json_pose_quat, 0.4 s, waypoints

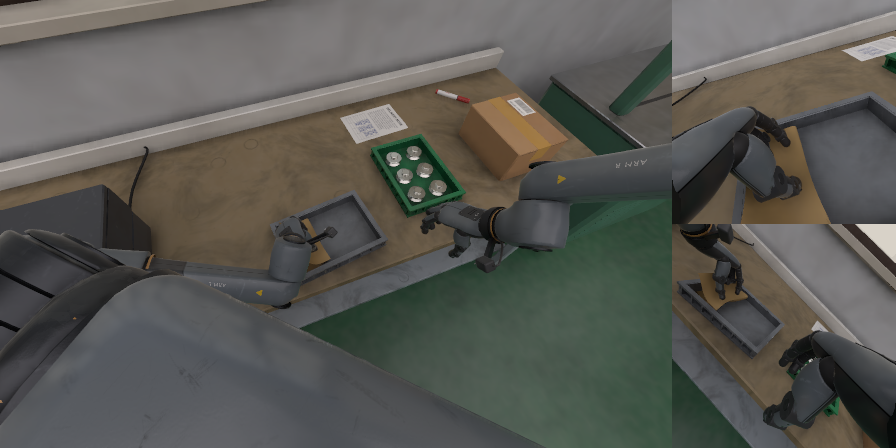R 484 -66 969, 0 1 -100, 52 85 1, 60, tips 17 8 124, 27 85 125, 6 85 125, -16 85 121. L 407 245 864, 30 -19 -94, -51 -86 1, 28, tips 17 -16 124, 26 -77 125, 6 -44 75, -13 -41 67. Camera 112 28 1543, 47 21 -86, 41 -91 0
{"right": {"position": [0.484, -0.066, 0.969], "rotation": [0.000, 0.272, 0.962, 0.007], "gripper": 0.060, "thumb": [0.017, 0.008, 0.124], "index": [0.027, 0.085, 0.125], "middle": [0.006, 0.085, 0.125], "ring": [-0.016, 0.085, 0.121]}, "left": {"position": [0.407, 0.245, 0.864], "rotation": [0.053, 0.949, -0.258, 0.172], "gripper": 0.028, "thumb": [0.017, -0.016, 0.124], "index": [0.026, -0.077, 0.125], "middle": [0.006, -0.044, 0.075], "ring": [-0.013, -0.041, 0.067]}}

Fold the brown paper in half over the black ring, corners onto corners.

{"right": {"position": [0.484, -0.065, 0.968], "rotation": [0.001, 0.273, 0.962, 0.006]}, "left": {"position": [0.400, 0.249, 0.863], "rotation": [0.063, 0.946, -0.256, 0.187], "gripper": 0.027, "thumb": [0.017, -0.017, 0.124], "index": [0.026, -0.076, 0.125], "ring": [-0.013, -0.041, 0.066]}}
